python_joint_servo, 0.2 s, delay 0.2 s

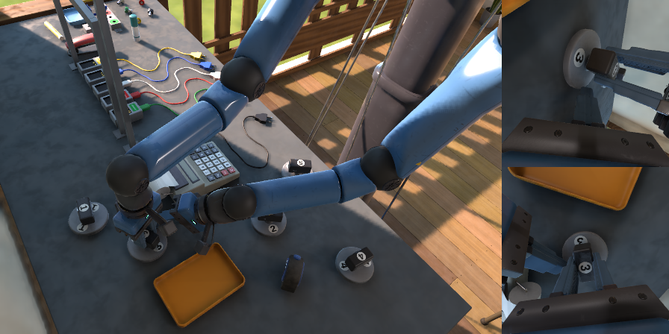R joints -11 42 48 0 -91 78, 656 -100 917, 0 0 -100, 92 40 0, 28. L joints -28 16 69 27 -31 -124, 608 -126 896, 60 -59 -53, 37 -38 85, 0. Torso joints 751. Base. Camera 782 315 1678, -46 -43 -78, -76 64 9
right.servo_j([-0.195, 0.737, 0.844, 0.002, -1.581, 1.354])
right.gripper.move(0.028)
left.servo_j([-0.489, 0.276, 1.212, 0.479, -0.549, -2.158])
left.gripper.move(0.000)
torso.move(0.751)
base.move(0.000, 0.000, 0.000)

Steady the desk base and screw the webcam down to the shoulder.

right.servo_j([-0.196, 0.740, 0.840, 0.000, -1.578, 1.408])
right.gripper.move(0.000)
left.servo_j([-0.487, 0.278, 1.210, 0.482, -0.549, -2.162])
left.gripper.move(0.001)
